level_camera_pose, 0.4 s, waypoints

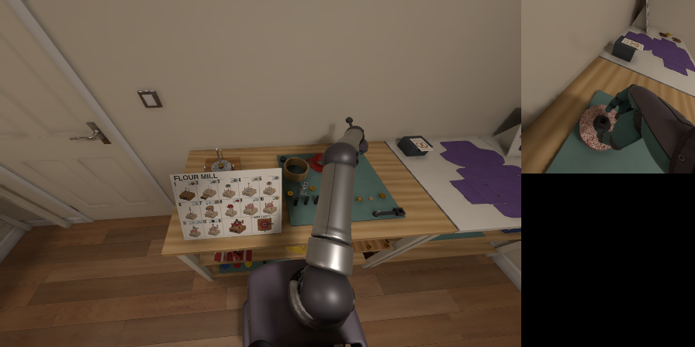R 526 671 756, -5 93 38, 99 -1 14, 22, tips 14 21 124, 15 73 126, 6 44 74, -10 40 66, -21 39 59. Base. Camera 758, 0 76 65, 100 0 0
R631668439495593538599499514022t500500500i500500500m500500500r500500500l500500500 B500500500

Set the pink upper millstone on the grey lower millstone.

R633676440496593537599500512021t500501500i499499500
